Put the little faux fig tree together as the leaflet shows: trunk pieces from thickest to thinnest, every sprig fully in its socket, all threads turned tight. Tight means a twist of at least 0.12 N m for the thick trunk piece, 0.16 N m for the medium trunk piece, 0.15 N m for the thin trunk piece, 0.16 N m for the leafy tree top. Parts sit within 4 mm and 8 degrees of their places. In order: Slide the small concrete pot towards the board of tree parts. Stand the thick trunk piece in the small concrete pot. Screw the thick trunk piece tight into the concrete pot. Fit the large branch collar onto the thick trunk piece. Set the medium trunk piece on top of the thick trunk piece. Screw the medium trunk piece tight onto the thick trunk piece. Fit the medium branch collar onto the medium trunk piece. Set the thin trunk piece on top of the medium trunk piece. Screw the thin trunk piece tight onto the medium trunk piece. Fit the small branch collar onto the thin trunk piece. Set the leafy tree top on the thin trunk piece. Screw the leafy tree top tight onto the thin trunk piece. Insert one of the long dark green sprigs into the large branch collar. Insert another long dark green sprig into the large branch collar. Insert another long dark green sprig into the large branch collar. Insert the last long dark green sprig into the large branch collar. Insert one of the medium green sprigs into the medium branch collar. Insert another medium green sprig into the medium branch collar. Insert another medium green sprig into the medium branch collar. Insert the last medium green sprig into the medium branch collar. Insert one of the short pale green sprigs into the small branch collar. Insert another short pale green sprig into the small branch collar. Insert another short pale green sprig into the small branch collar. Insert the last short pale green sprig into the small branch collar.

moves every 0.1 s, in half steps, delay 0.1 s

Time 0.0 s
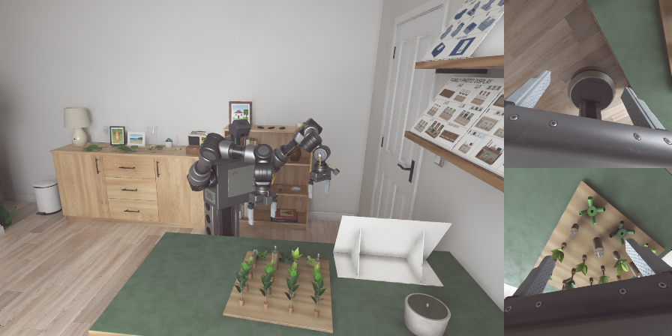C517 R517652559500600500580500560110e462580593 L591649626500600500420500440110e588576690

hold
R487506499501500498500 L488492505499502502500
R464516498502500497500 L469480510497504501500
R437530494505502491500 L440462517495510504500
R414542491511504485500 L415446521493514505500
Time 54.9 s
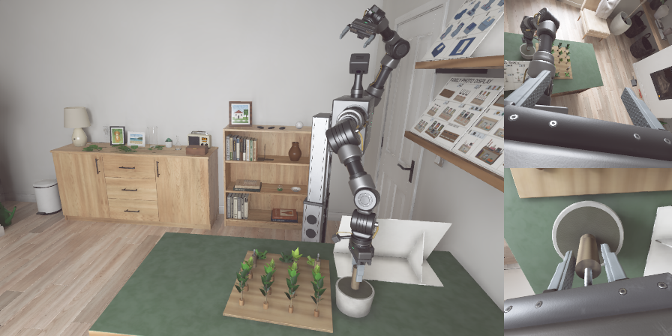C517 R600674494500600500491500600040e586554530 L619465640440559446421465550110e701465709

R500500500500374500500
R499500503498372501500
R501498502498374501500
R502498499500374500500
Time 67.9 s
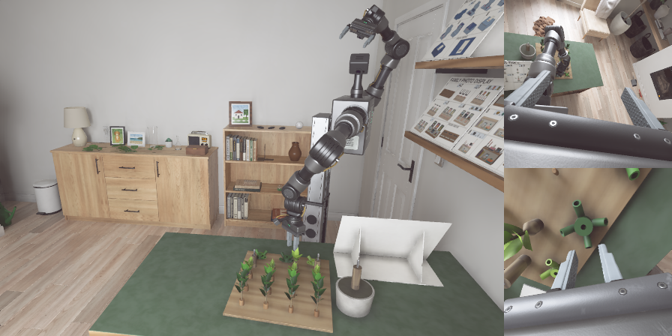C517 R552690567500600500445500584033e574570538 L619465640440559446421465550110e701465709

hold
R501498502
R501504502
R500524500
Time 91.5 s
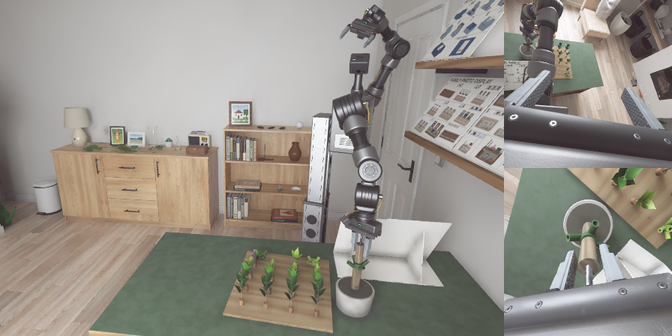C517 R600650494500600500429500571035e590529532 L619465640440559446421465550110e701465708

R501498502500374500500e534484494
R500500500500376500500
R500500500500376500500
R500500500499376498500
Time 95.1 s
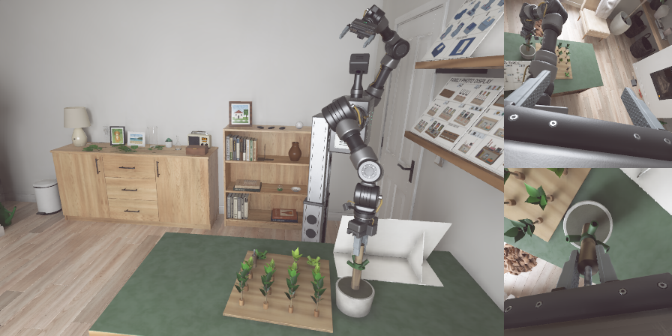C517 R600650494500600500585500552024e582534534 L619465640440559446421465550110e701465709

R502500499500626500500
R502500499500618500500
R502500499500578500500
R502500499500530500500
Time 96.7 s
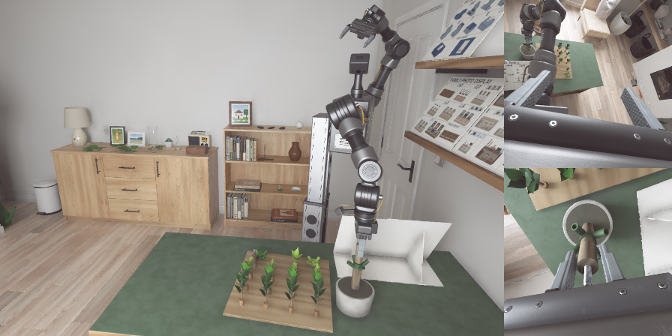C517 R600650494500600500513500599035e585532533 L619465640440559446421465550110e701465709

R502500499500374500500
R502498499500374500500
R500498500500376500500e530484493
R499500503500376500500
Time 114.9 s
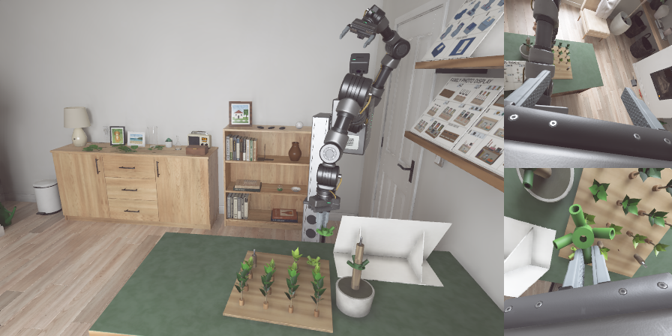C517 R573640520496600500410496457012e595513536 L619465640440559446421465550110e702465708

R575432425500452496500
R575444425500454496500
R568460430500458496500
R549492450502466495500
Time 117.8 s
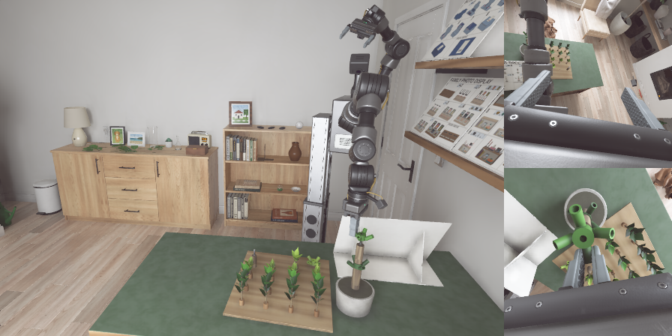C517 R594634498499600500441500419012e608512534 L619465640440559446421465550110e701466709

R500520500
R500524500
R500522500
R500516500
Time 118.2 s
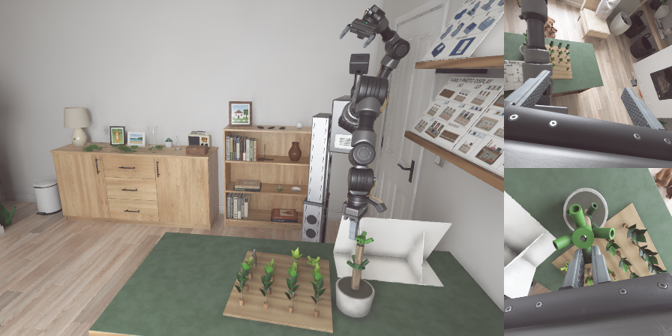C517 R594638498499600500441500419012e607514533 L619465640440559446421465550110e701466709

R500510500500500500515
hold
hold
hold
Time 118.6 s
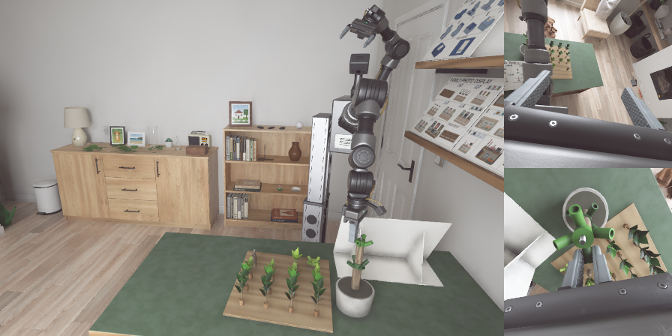C517 R594640498499600500441500419022e607516532 L619465641440559446421465550110e701466709

R500498500
R501484502
R499468503
R497454503499498498500
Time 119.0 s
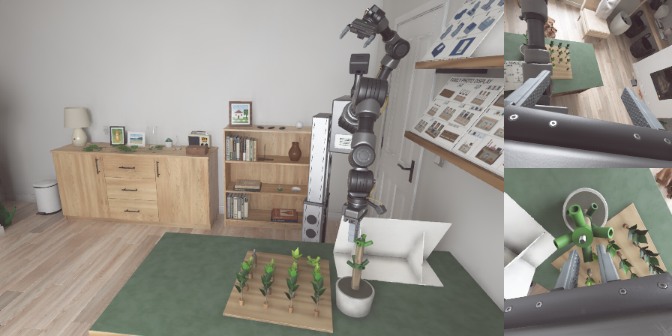C517 R594638498499600500441500419027e607515532 L619465640440559446421465550110e701466709

R490454508499492498500
R463480522501482497500
R435516537502474495517
R415546547502468495500
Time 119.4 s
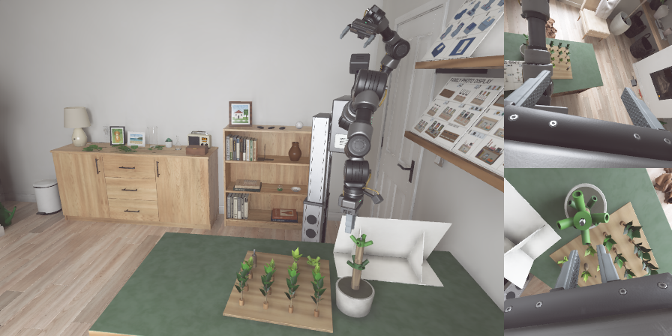C517 R589632501501600500448501414027e607509535 L620465641440559446421465550110e701466708

R404558551502466495500e456554484
R402560552500464496500
R403560555500464496500
R406556558501464497500
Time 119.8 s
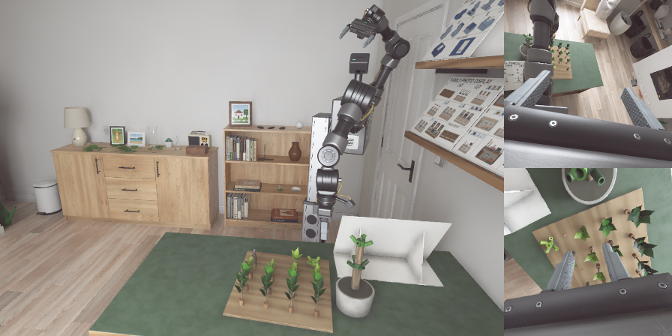C517 R570644511504600502471503404044e598519533 L619465640440559446421465550110e702465708

R405552561502462499500
R401550560500462500500
R400550563500462500500
R400550563498460501500
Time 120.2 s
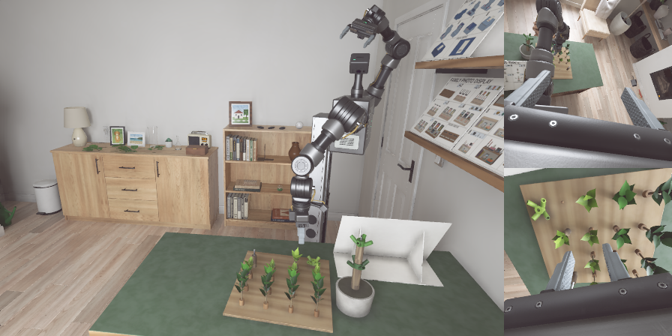C517 R550654524505600504498504400044e588534532 L619465641440559446421465550110e702465708

R400548563498460501500
R400548565496460501500
R403548566497460503500
R407552567495462504500
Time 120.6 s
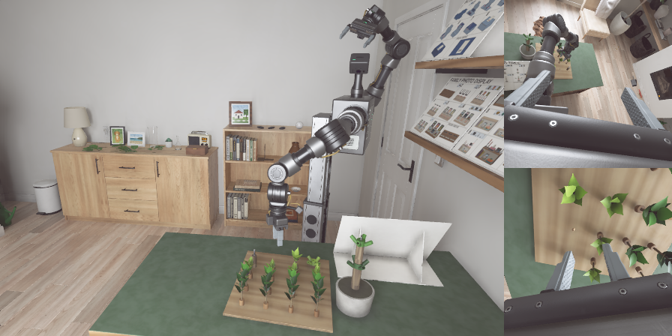C517 R530665537503600504526503404044e578554534 L619465640440559446421465550110e702465708

R412560563494462502500
R425568556494466502500
R440572544494472502500
R461566527496482501500
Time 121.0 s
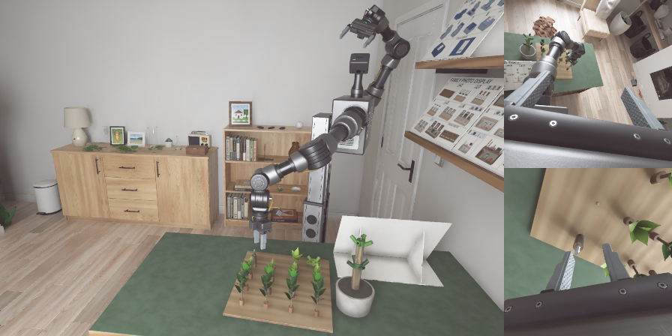C517 R513677549501600502550501413044e566574545 L619465640440559446421465550110e702465708

R481552513498490501500
R496528501
R500510500499498503500
hold
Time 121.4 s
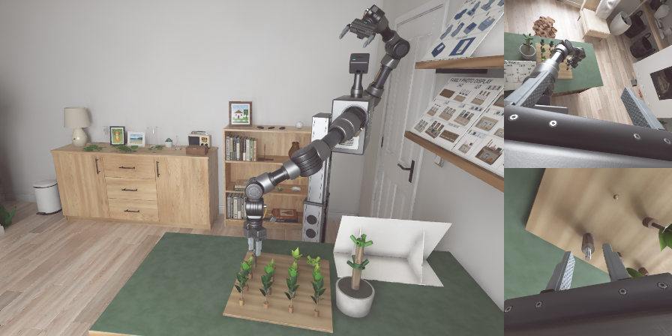C517 R509686551501600500556500417044e560584554 L619465640440559446421465550110e702465708

hold
hold
R498528501
R498554501
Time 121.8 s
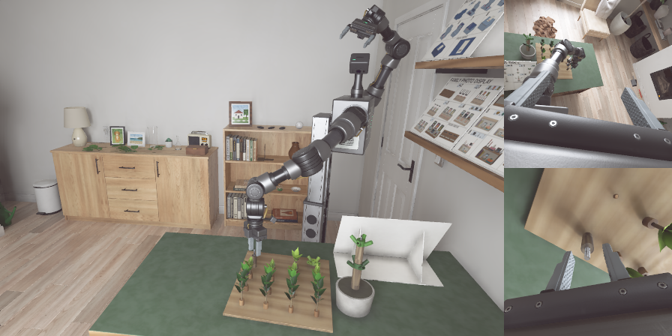C517 R509687551500600500556500417044e560584553 L619465640440559446421465550110e702465708

R499564503
R499550498
R498532501
R498514501
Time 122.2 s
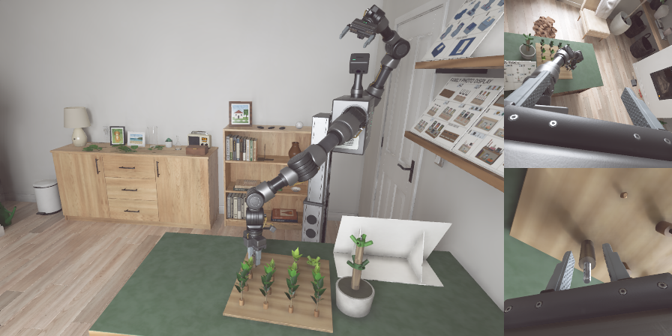C517 R509698551500600500556500417044e557592561 L619465640440559446421465550110e702465708

hold
R501500502
hold
R500500500500500500460
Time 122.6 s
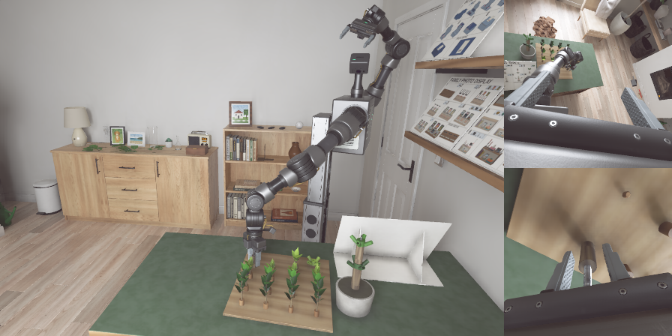C517 R509699551500600500556500417044e557593563 L619465641440559446421465550110e702465708

R500500500500500500460
R501500502500500500460
R501498502500500500461
R500498500
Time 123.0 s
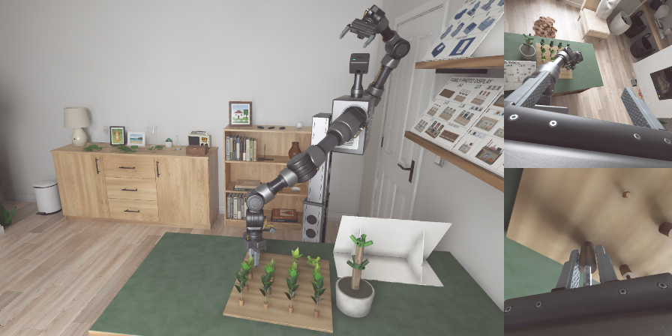C517 R509699551500600500556500417021e557593563 L619465640440559446421465550110e702465708

hold
hold
hold
R501480502
R503456501
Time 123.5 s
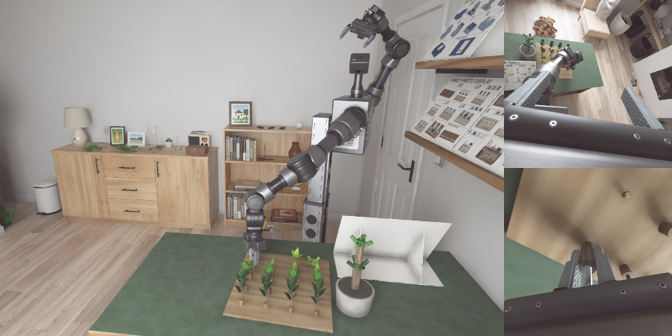C517 R509699551500600500556500417021e557593563 L619465640440559446421465550110e702465708

R510432492
R522422485504502499500
R545414471508502499500
R568412458511500500500
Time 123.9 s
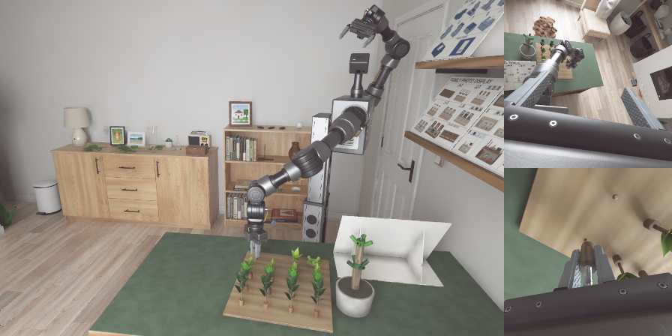C517 R510688550500600500556500417021e561584553 L619465640440559446421465550110e702465708

R584414450513500500500
R590418445513502500500
R593422446513504500500
R593424446511504500500
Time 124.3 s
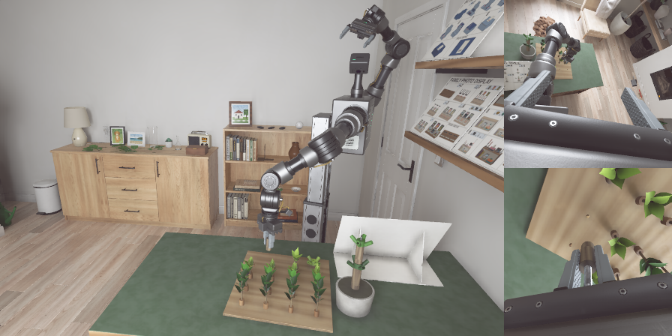C517 R526670540499600508555507417021e575562537 L619465640440559446421465550110e702465708

R594424444508504499500
R592426444506504500500
R595426441504504500500
R596428443502504499500
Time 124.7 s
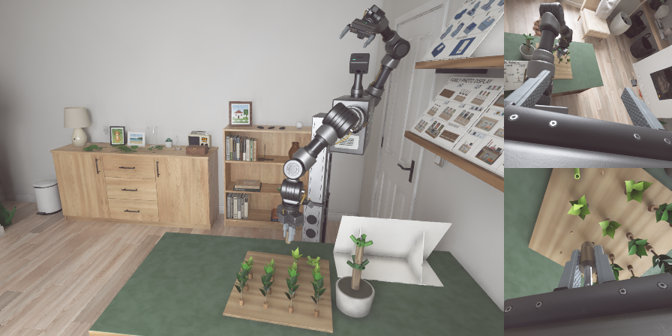C517 R544655529500599513553511416021e585537532 L619465641440559446421465550110e702465708

R596428443500506500500
R594430442497506499500
R595430441496506500500
R595432441493508498500
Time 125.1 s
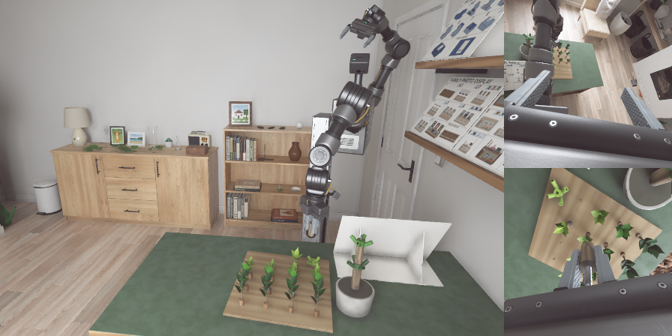C517 R564640517500599513549511414021e595519533 L619465640440559446421465550110e702465708

R597436438491508499500
R598442438489508500500
R598452438487508500500
R593466440487506500500
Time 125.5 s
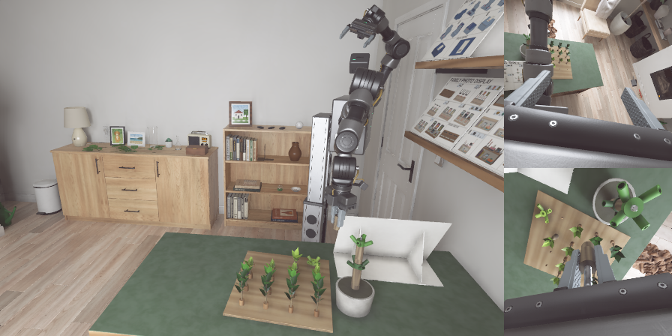C517 R584627505501600507545506411021e605507537 L619465641440559446421465550110e702465708

R569494455492506501500
R545514471494504500500
R522518483
hold
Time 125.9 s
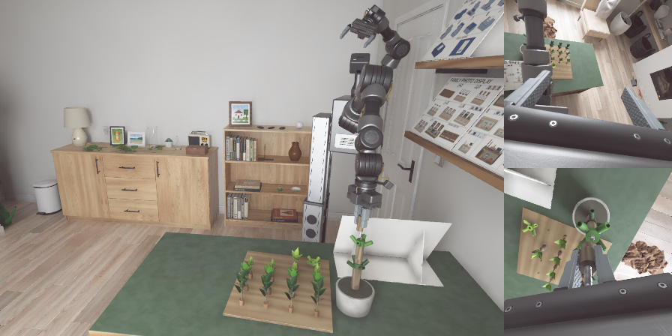C517 R599625495500600501541501409021e611505536 L620465641440559446421465550110e702465708

hold
hold
hold
hold
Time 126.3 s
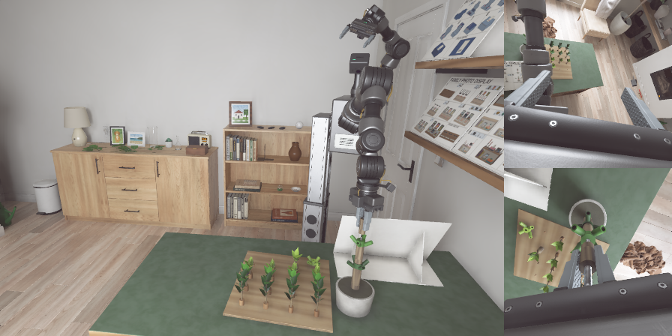C517 R600626494500600500541500409021e612506536 L619465640440559446421465550110e702465708

R503504501
R502508499
R500512500501500502500
R500512500
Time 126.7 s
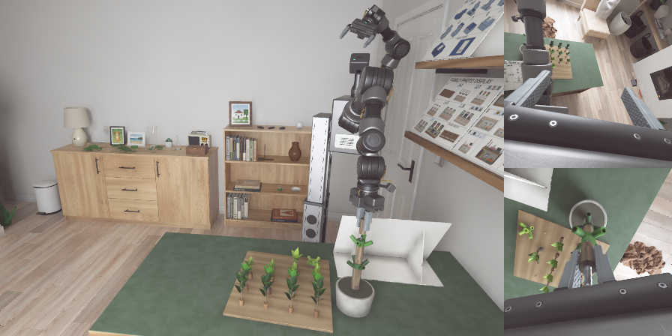C517 R600627494500600500541500409021e612507536 L619465640440559446421465550110e702465708

R501510502
R501508502
R501506502
R500506500
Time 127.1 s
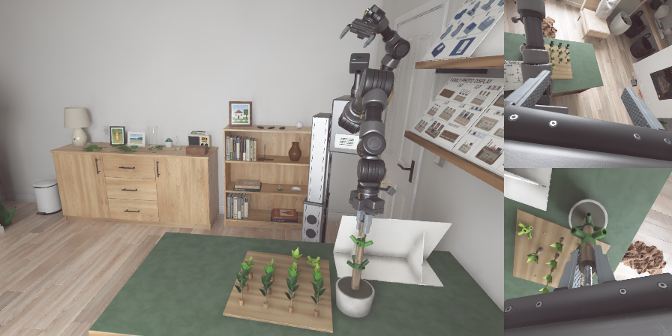C517 R600629494499600500541500409021e612509535 L619465640440559446421465550110e702465708

R500506500
R498506501
hold
hold
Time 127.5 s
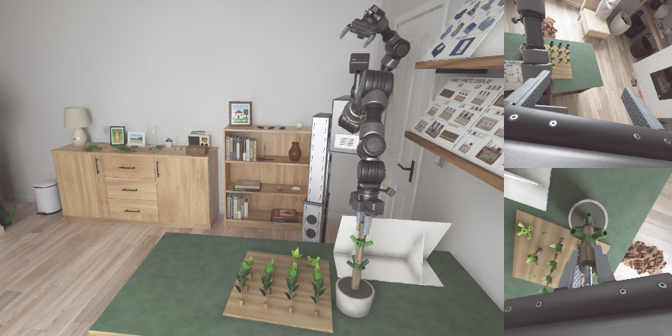C517 R600630494499600500541500409021e612509534 L619465641440559446421465550110e702465708

hold
hold
R500502500
R501498502500508500500
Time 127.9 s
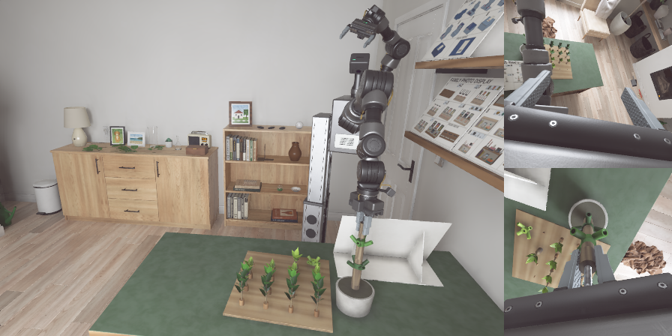C517 R600630494499600500541500409021e612509534 L619465641440559446421465550110e702465708

R503496501500542500500
R503496501500578500500
R501498502500594500500
R501498502497594499500
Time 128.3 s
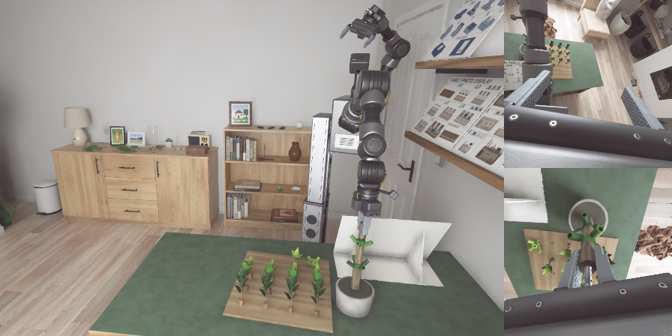C517 R600630494499600500505500400021e609509535 L619465640440559446421465550110e702465708

R499500503498586501500
R498500501500578500500
R498500501500564500500
R500500500500552500500
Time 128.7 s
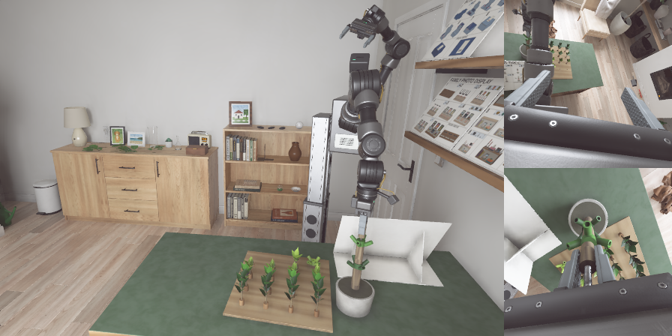C517 R600630494500600500448500414021e602509536 L619465640440559446421465550110e702465708

R500500500500536500500
R499498498500522500500
R499498498500504500500
R502498499500488500500
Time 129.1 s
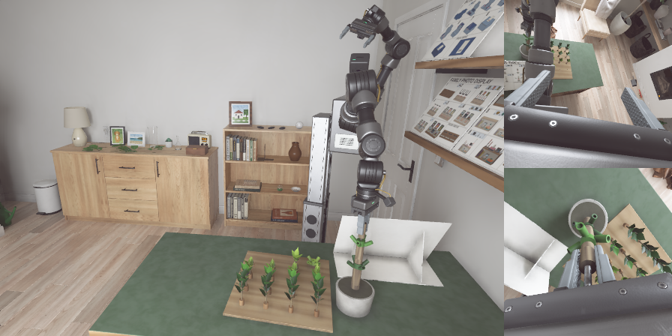C517 R600630494500600500430500428021e600510536 L619465640440559446421465550110e702465708

R503500501500472500500
R503500501500458500500
R501500502500444500500
R501500502500432500500
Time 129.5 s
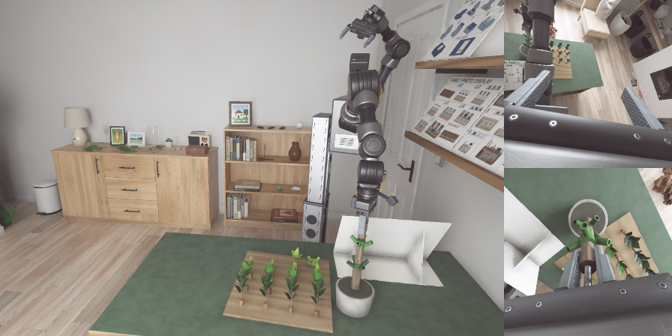C517 R600630494500600500448500414021e601510536 L619465640440559446421465550110e702465708

R501500502500420500500
R501498502500410500500
R500498500500404500500e538498494
R500500500500406500500
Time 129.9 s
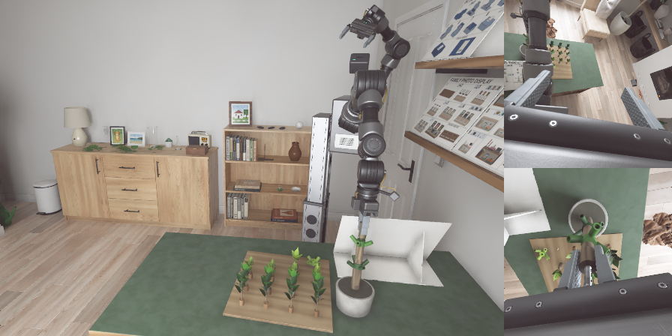C517 R600630494499600500505500400021e606509535 L619465640440559446421465550110e702465708

R500502500500438500500
R500504500
hold
hold
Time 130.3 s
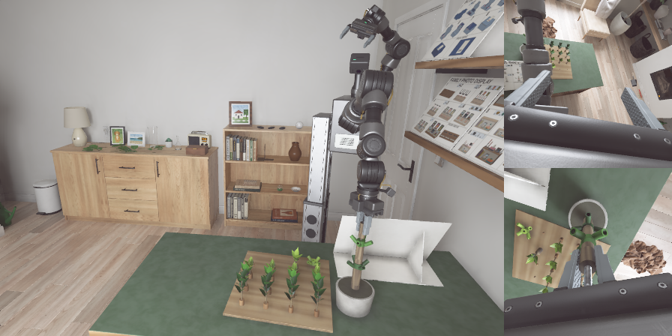C517 R600630494499600500540500408021e611509534 L619465641440559446421465550110e702465708

hold
R503500501500500500500
hold
R501498502500524500500
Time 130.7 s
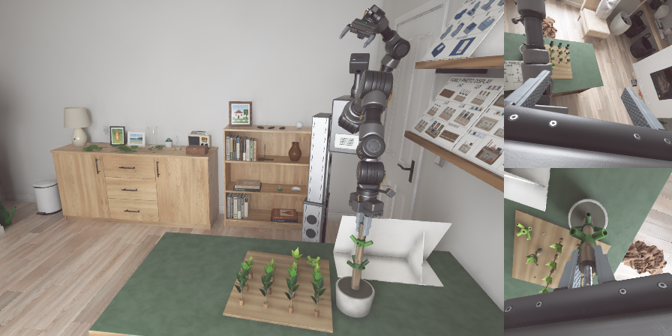C517 R600631494499600500540500408021e611510534 L619465640440559446421465550110e702465708

R501500502500570500500
R501502502500604500500
R500502500500614500500
R500502500499618498500
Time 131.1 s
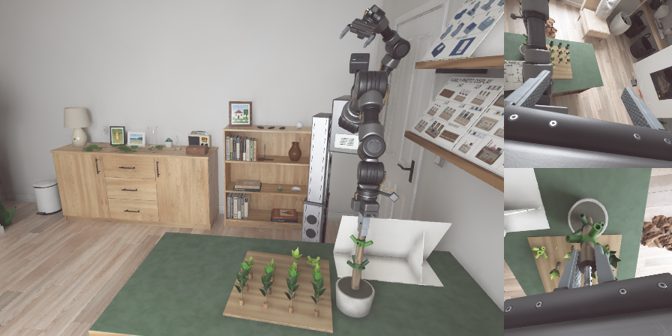C517 R600631494499600500490500401021e607510535 L619465640440559446421465550110e702465708

R503500501500618500500
R503500501500618500500
R502500499500618500500
R502500499500618500500
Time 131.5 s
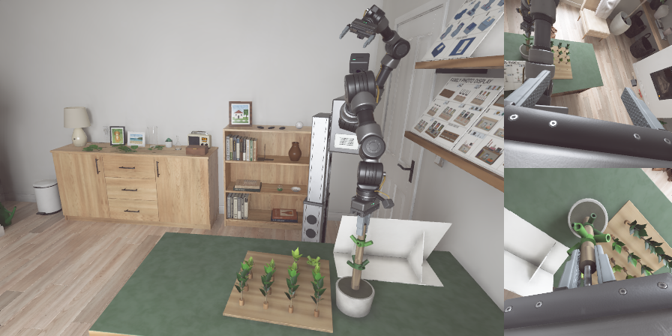C517 R600631494500600500419500441021e599511536 L619465640440559446421465550110e702465708

R500500500500618500500e470512505
R500500500500618500500
R500500500500618500500
R502500499500618500500
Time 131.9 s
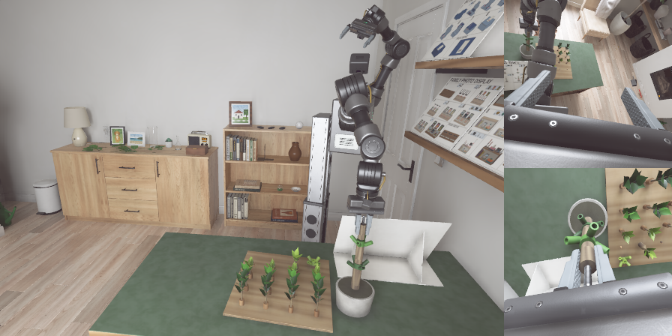C517 R600631494500600501402500521021e592513537 L619465640440559446421465550110e701465708

R500500500500618500500
R500500500500616500500
R500500500500618500500
R501500502500618500500
